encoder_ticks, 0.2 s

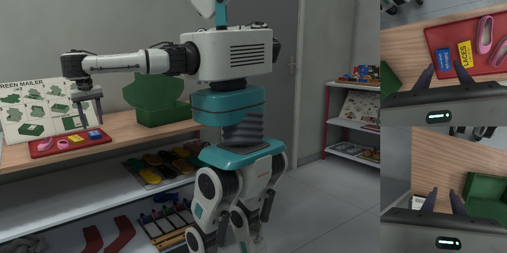R joints 111 42 -104 89 -76 89 -134, 516 -236 1032, 5 0 -100, 1 100 0, 40. L joints 91 68 -95 90 92 -77 15, 502 410 922, 13 -8 -99, 11 99 -7, 64. Torso joints 373. Base. Camera -816 770 1253, 80 -54 -28, -57 -82 -6
3312,2528,865,3058,1180,3060,519,40,3086,2826,964,3071,3096,1170,2224,64,373,0,0,2048

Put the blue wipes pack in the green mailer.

3312,2528,865,3058,1180,3060,519,40,3050,2825,960,3060,3096,1215,2211,64,373,0,0,2048
